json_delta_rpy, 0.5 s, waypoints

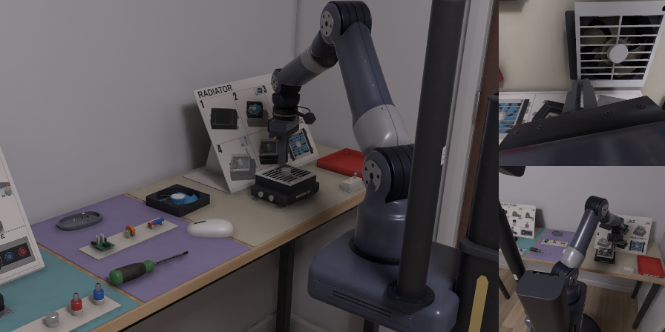R 511 -261 79, -1 0 -100, -22 98 0, 8. Base. Camera -452 1210 692, 56 -76 -34, -80 -60 3

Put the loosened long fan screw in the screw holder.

{"arm": {"position": {"x": 0.5, "y": -0.2, "z": 0.4}, "rotation": {"roll": -0.1, "pitch": -0.6, "yaw": 61.0}, "grip": 0.00}, "base": {"forward": 0.0, "left": 0.1, "turn_left": 0.0}}
